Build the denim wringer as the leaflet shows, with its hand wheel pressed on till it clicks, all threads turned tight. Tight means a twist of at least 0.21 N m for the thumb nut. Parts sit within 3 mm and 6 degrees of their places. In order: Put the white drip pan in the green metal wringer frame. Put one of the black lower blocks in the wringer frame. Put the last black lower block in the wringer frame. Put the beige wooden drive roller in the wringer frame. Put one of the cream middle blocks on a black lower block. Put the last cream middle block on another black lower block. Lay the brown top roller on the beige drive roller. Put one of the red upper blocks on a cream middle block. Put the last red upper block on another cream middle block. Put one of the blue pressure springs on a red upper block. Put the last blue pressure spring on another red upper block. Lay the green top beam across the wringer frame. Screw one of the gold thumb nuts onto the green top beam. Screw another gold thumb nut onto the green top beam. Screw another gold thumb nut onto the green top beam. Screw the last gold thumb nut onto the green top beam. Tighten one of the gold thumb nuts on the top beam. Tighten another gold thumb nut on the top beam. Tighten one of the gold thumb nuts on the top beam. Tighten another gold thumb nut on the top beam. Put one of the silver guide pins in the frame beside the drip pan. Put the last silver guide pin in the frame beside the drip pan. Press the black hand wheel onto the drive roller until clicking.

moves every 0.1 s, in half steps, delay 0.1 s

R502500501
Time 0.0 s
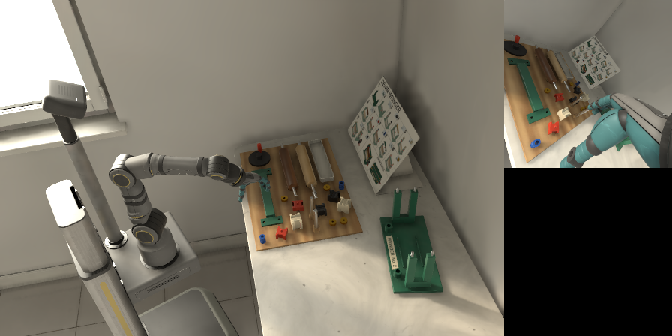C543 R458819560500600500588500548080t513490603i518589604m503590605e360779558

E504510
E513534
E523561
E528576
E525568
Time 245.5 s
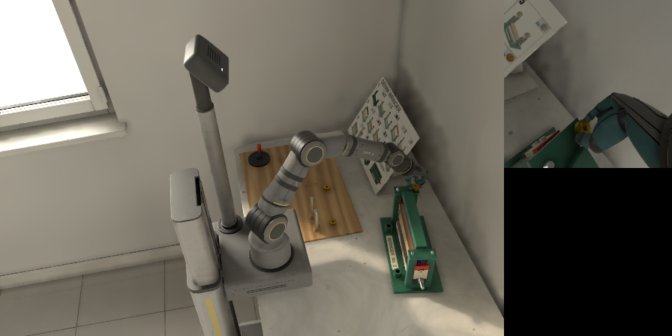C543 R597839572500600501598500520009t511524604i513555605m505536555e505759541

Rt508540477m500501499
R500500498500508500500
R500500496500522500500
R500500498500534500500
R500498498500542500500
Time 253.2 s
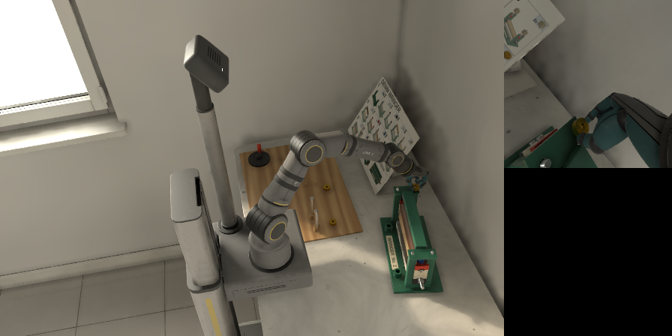C543 R598839570500600500598500519008t509525603i513554605m506537554e505759542

hold
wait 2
R498498506500504500500t506525489i505473487
R498498510500508500500t501506498i501493498
R498498510500512500500t500499500i500501500
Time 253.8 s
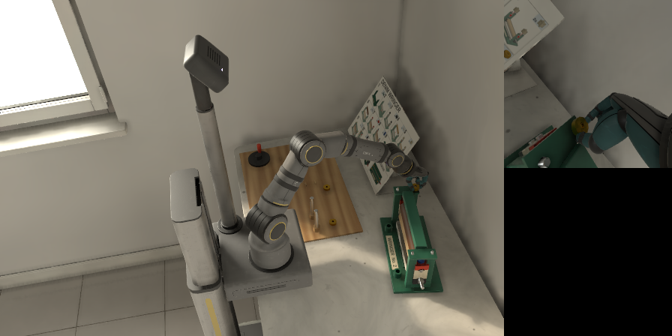C543 R598839570500600500598500519008t510525603i513554605m506538553e505759542

R498498510500516500500t501499500i500501500
R498498506500518500500t502499500i500501500
R498498504500522500500t502499500i500501500
R500498502502526500500t503493500i500506500m500499502
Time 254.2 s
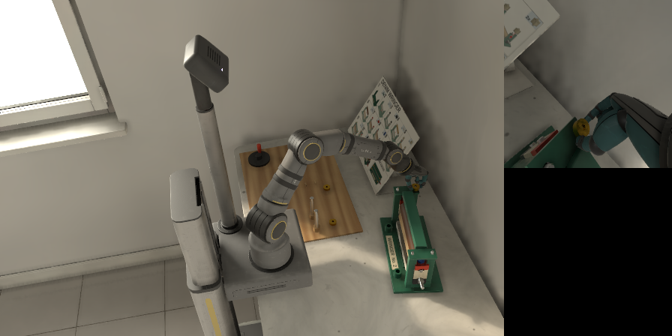C543 R598839571500600499599500511013t508522603i512557605m506538553e503760545

R500498500500528500500t504492501i500508500m500500505
R502498498500522500500m500500505
Rt502498501i500502500m500500505
Rm500500504
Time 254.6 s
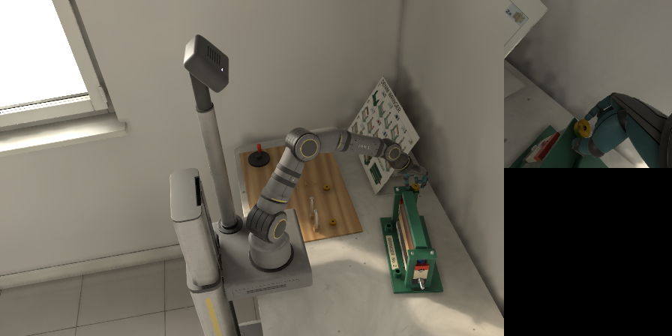C543 R597839572499600500600501497024t512514604i512565605m506537557e502762550

Ri500498500m500499504
hold
hold
R500500498500502500500t500505500i500495500
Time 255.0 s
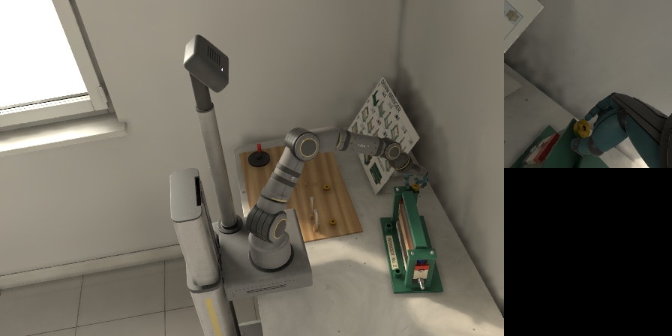C543 R598839571500600500600500495023t513515605i512564605m506536562e502762551

hold
R500500498500504500500t500505500i500495500
R500500498t500505500i500495500
Rt500504500i500495500
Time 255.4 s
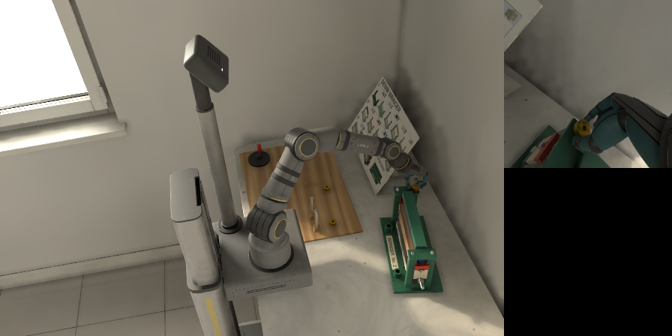C543 R597839571500600500600500494015t513519605i512559605m506536562e501762551

R500500498500502500500t500505500i500495500
Rt500507498i501493498
R500498498500502500500t502523492i504477491m500500498
Rt504537481i507464480m500500497
